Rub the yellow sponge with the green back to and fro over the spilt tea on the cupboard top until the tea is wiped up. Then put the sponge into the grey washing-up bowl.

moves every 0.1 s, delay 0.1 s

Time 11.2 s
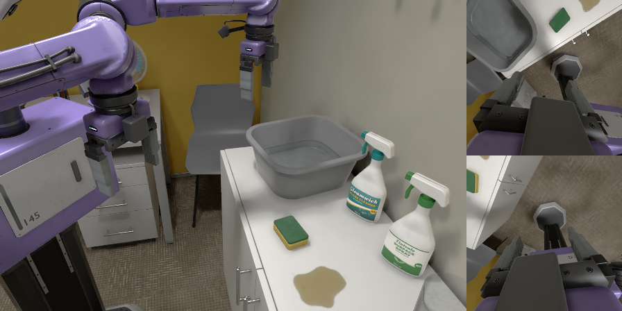C533 R455592367500600501447501415094e391550313 L515585448500600500448500415094e433536431

hold
L505510495499503499500
L513527487497508499500
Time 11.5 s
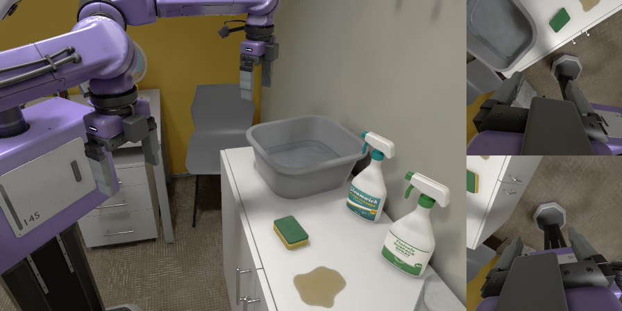C533 R455592367500600501447501415094e391550313 L515586448500600500447500415094e433536431

L521544480496513498500
L526555476495515498500
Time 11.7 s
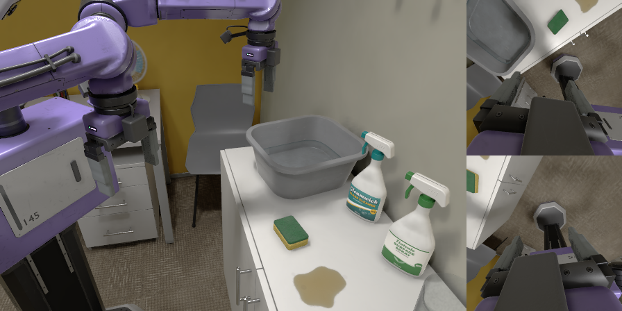C533 R455592367500600501447501415094e391550313 L518592445501600497442498419094e435536431

L527559475495516497500e524507495
L526561476495517496500e527509495
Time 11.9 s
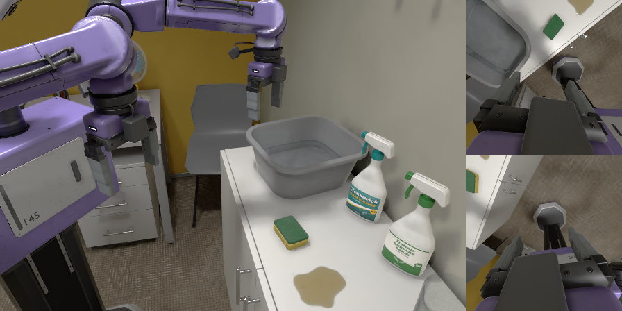C533 R455592367500600501447501415094e391550313 L523602441502600494434497425094e440537431

L524561477495517496500
L523561477495517495500
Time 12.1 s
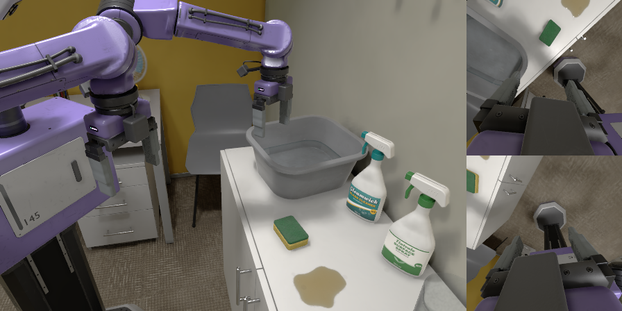C533 R455592367500600501448501415094e391550313 L527612437503600491427496432094e444539430

L522562479495517495500
L521564481495517495500e532515502
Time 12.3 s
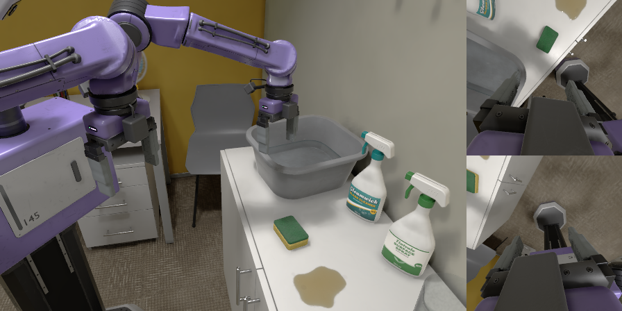C533 R455592367500600501447501415094e391550313 L531623433504599488421496439094e450541430

L518564483496516495500e533516502
L515562486496515495500e532517503
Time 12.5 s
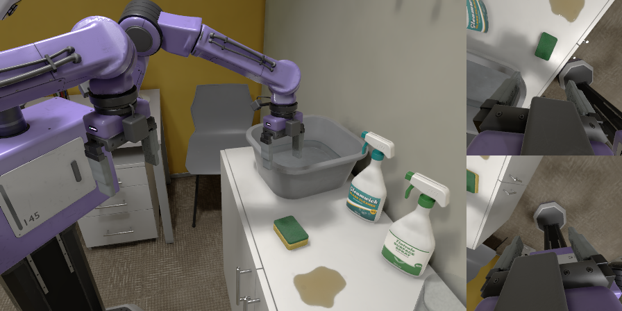C533 R455592367500600501447501415094e391550313 L534634430505599485415497447094e455544431

L511557489496514495500e529516507
L507551493496513495500e526515509
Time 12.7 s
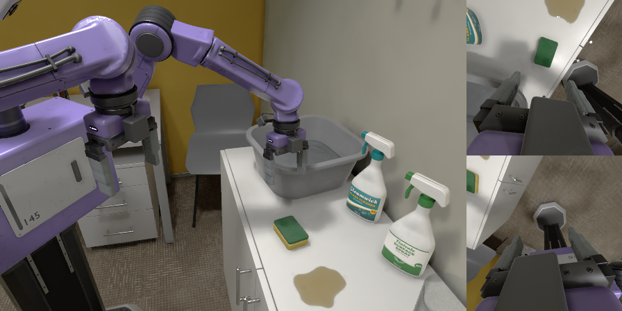C533 R455592367500600501447501415094e391550313 L536644428507598482411498455094e461547431

L503538496497509496500
L501522498499505497500
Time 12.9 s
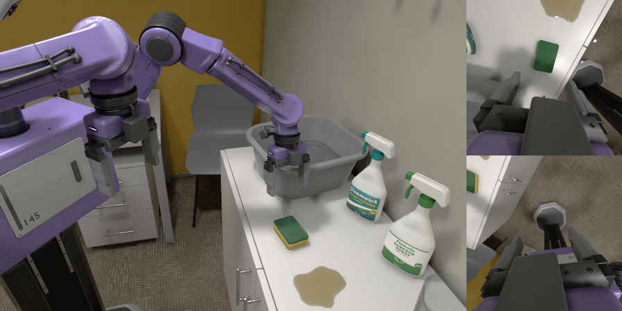C533 R455592367500600501447501415094e391550313 L537651427508598480408499461094e465549433

hold
hold
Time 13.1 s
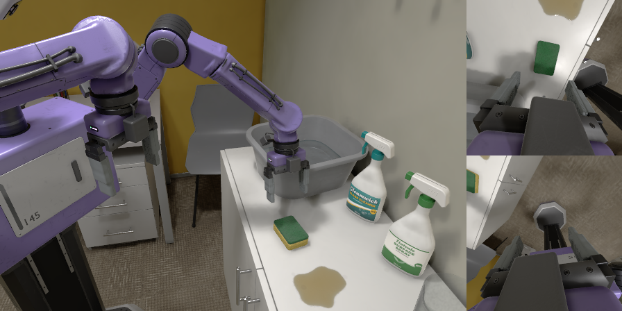C533 R455592367500600501447501415094e391550313 L537654427508598480407500462094e465550433

hold
L501501499
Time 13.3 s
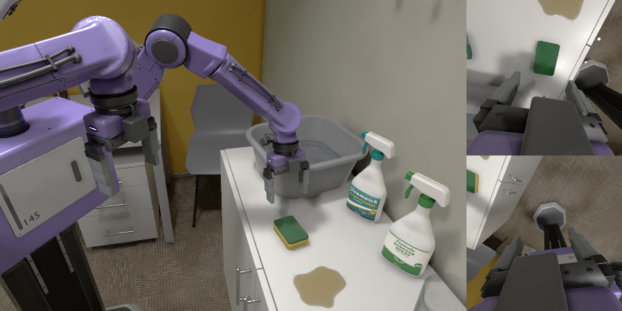C533 R455592367500600501447501415094e391550313 L537654427509598480407500462094e465550433

L504511492
L506522484
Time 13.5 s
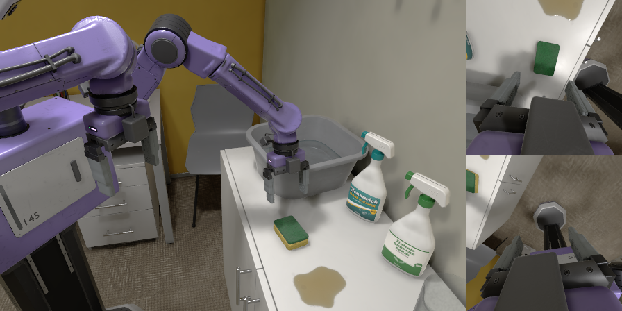C533 R455592367500600501447501415094e391550313 L538654426509598480407501462094e466550433

L507533479
L507538479
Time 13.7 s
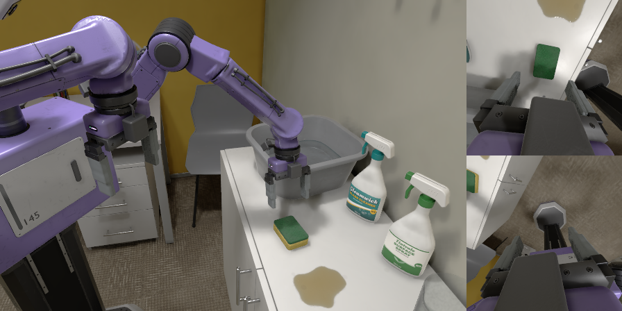C533 R455592367500600500447501415094e391550313 L539659423509598480407500462094e469553431

L506539483
L505537487499501500500
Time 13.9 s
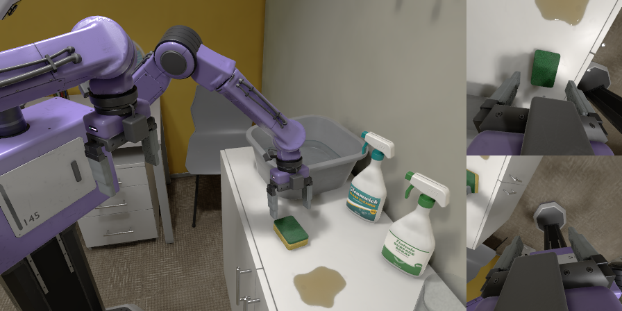C533 R455592367500600501447501415094e391550313 L540666420508598480407500462094e472557430

L503533492
L502529495e513518496
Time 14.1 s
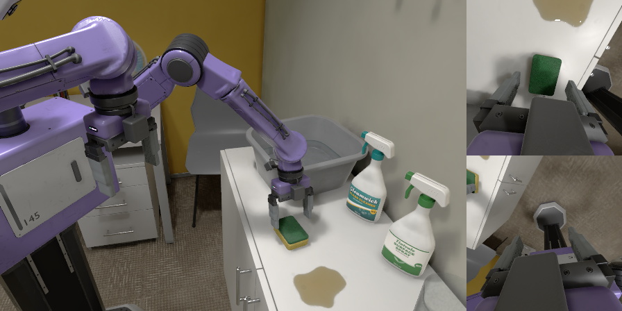C533 R455592367500600501447501415094e391550313 L541672418508598479407500463094e475561430

L501524497e510515496
L500520498
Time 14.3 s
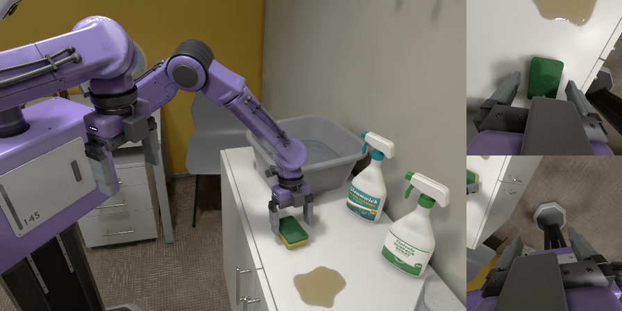C533 R455592367500600501448501415094e391550313 L541677417508597479407500463094e477563429

L500512499
L500506500
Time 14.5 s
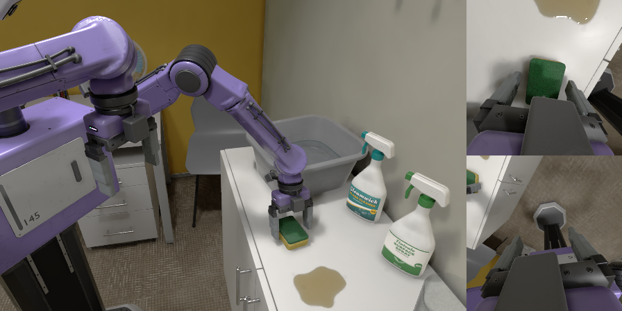C533 R455592367500600501447501415094e391550313 L541680417508597479407500463094e478565429

hold
L500500500500500500461
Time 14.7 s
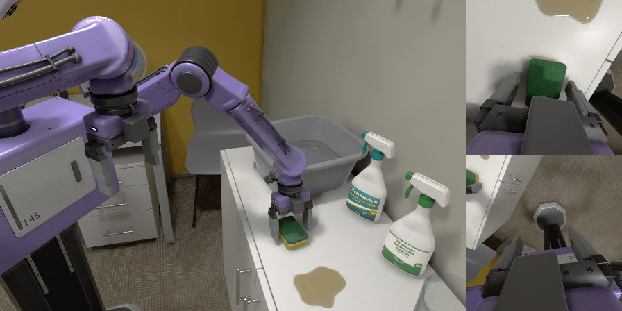C533 R455592367500600501447501415094e391550313 L541680417508597479407500463094e479565429

hold
hold
